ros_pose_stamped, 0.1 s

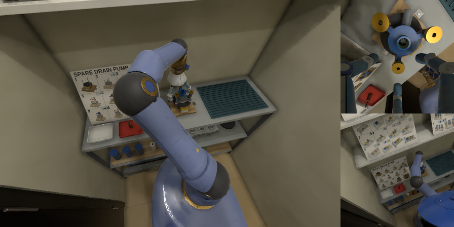R 502 11 150, 1 -2 -100, -97 -25 0, 77, tips 0 -47 146, 40 23 146, -40 24 146. Base. Head -11 55. Camera 11 138 674, 57 -11 -82, -18 -98 0
pose: {position: {x: 0.5019, y: 0.0110, z: 0.1495}, orientation: {x: 0.790, y: -0.613, z: 0.008, w: 0.005}}
gripper: {position: 0.0774}
thumb: {thumb_x: 0.0000, thumb_y: -0.0475, thumb_z: 0.1463}
index: {index_x: 0.0403, index_y: 0.0231, index_z: 0.1462}
middle: {middle_x: -0.0396, middle_y: 0.0236, middle_z: 0.1462}
base: {forward: 0.0000, left: 0.0000, turn_left: 0.000}
head: {pan: -0.185, tilt: 0.953}

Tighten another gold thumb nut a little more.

pose: {position: {x: 0.5020, y: 0.0110, z: 0.1499}, orientation: {x: 0.790, y: -0.613, z: 0.008, w: 0.005}}
gripper: {position: 0.0799}
thumb: {thumb_x: 0.0000, thumb_y: -0.0482, thumb_z: 0.1463}
index: {index_x: 0.0413, index_y: 0.0237, index_z: 0.1462}
middle: {middle_x: -0.0414, middle_y: 0.0239, middle_z: 0.1466}
base: {forward: 0.0001, left: -0.0002, turn_left: 0.000}
